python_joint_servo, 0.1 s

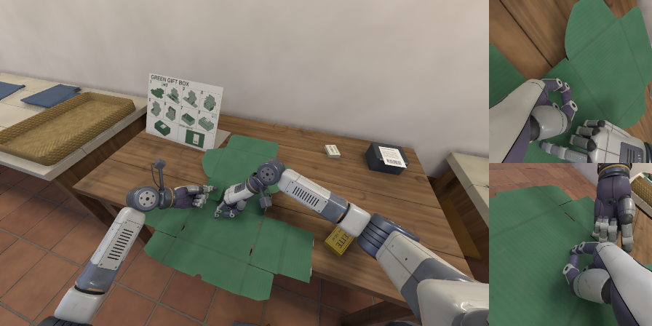R joints 40 27 -53 94 74 -68 -32, 475 -19 5, -13 7 -99, 17 98 4, 0, tips 33 78 94, 29 112 121, 6 40 64, -10 37 59, -22 38 55. L joints 17 24 -22 100 65 -64 79, 526 46 65, -11 -97 -19, -71 -6 70, 0, tips 32 -78 94, 29 -108 122, 6 -41 64, -10 -37 59, -22 -37 55. Torso joints 668. Base. Head -7 45. Camera 128 -10 602, 71 -9 -70, -12 -99 0
right.servo_j([0.694, 0.476, -0.931, 1.635, 1.299, -1.194, -0.565])
right.gripper.move(0.000)
right.move_thumb(0.033, 0.078, 0.094)
right.move_index(0.029, 0.112, 0.121)
right.move_middle(0.006, 0.040, 0.064)
right.move_ring(-0.010, 0.037, 0.059)
right.move_little(-0.022, 0.038, 0.055)
left.servo_j([0.289, 0.413, -0.377, 1.751, 1.136, -1.119, 1.374])
left.gripper.move(0.000)
left.move_thumb(0.032, -0.078, 0.094)
left.move_index(0.029, -0.108, 0.122)
left.move_middle(0.006, -0.041, 0.064)
left.move_ring(-0.010, -0.037, 0.059)
left.move_little(-0.022, -0.037, 0.055)
torso.move(0.668)
base.move(0.000, 0.000, 0.000)
head.move(-0.125, 0.781)

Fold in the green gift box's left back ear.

right.servo_j([0.704, 0.468, -0.963, 1.616, 1.256, -1.223, -0.541])
right.move_index(0.023, 0.081, 0.127)
left.servo_j([0.248, 0.429, -0.348, 1.834, 1.139, -1.102, 1.398])
left.move_index(0.028, -0.109, 0.122)
left.move_ring(-0.010, -0.038, 0.059)
left.move_little(-0.021, -0.037, 0.055)
torso.move(0.667)
